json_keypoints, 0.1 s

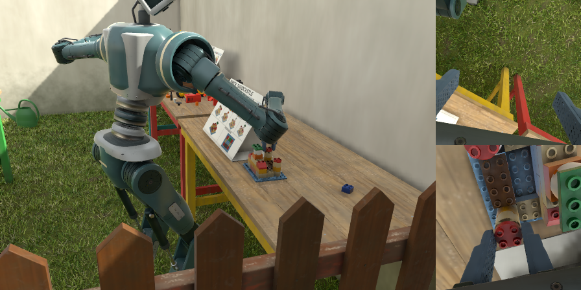R 456 -199 85, 5 10 -99, -91 41 0, 30. L 199 432 283, 0 0 -100, -1 100 0, 110. Base. Camera -590 -1148 653, 59 72 -37, 78 -63 2
{"right": {"points": [450.1, -211.2, 204.0, 478.9, -209.6, 84.8, 432.9, -188.8, 84.7]}, "left": {"points": [199.4, 431.2, 402.6, 198.6, 496.5, 282.8, 199.6, 366.5, 282.4]}, "base": [0.0, 0.0, 0.000]}

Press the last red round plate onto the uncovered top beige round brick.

{"right": {"points": [450.4, -211.2, 200.8, 465.2, -203.4, 81.6, 447.0, -195.1, 81.5]}}
